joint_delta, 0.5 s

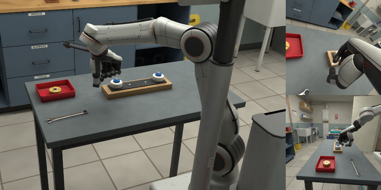R joints -33 14 94 -60 75 66, 623 224 94, 2 2 -100, 78 -62 0, 7, tips 24 46 155, 25 88 156, 9 61 105, -14 57 94, -31 56 85. Torso joints 376. Camera -654 622 791, 79 -37 -49, -39 -92 6

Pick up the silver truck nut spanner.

R435421613679220299500t500499499i500499500m500500500r500500500l500500500
